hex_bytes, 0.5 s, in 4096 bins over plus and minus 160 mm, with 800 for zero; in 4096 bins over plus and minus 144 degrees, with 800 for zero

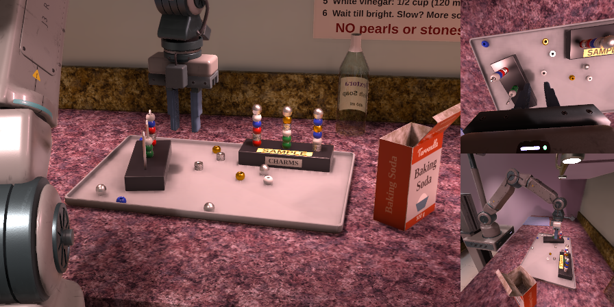R -84 400 1096, 0 100 -1, 96 0 -27, 27. Base. Camera 494, 0 39 92, 100 1 0

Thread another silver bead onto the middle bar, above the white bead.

8518D1A1B800800800C04800800800
